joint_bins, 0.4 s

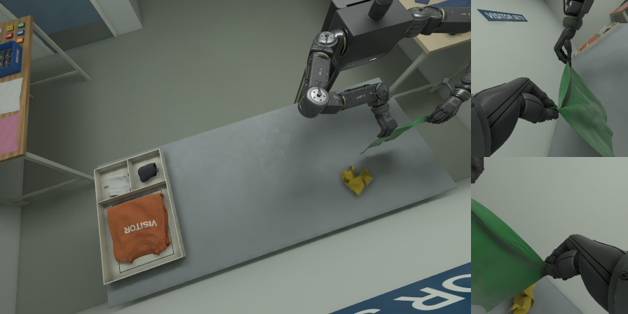R joints 95 37 -103 133 28 -81 96, 482 -45 292, 33 6 -94, 93 17 34, 0, tips 12 34 105, 16 43 106, 2 39 106, -10 38 102, -24 40 92. L joints 98 75 -109 119 125 -23 -44, 475 175 292, 21 -37 -91, -45 78 -43, 0, tips 12 -32 106, 17 -42 105, 4 -40 107, -11 -38 102, -23 -40 92. Torso joints 802. Base. Camera 731 -743 1187, -36 3 -93, 27 96 -7

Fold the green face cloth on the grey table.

128 128 128 128 128 128 128 0 128 128 128 128 128 128 128 128 128 128 128 128 128 128 128 128 128 128 128 128 128 128 0 128 128 128 128 128 128 128 128 128 128 128 128 128 128 128 128 128 128 128
